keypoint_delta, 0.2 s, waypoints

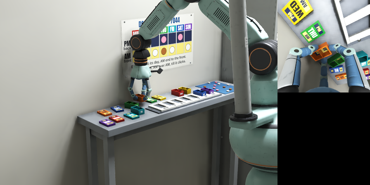R 2 529 1775, 0 100 1, -31 1 -95, 32, tips 0 -25 146, 20 12 146, -20 12 147. Base. Camera 1416, 0 28 96, 100 2 0

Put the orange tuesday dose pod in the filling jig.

R508475498496500485505500513t500511496i487493494m513491494 B500500500
